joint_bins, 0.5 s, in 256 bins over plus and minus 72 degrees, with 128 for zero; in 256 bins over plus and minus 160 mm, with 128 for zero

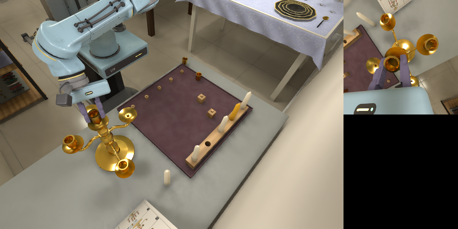R joints -9 59 -88 93 -67 -86 -41, 582 -335 254, 48 -19 -85, -36 -93 0, 28. Torso joints 480. Camera 941 -390 684, -39 42 -82, 72 70 2

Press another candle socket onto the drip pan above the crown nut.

128 131 130 131 131 131 124 0 128
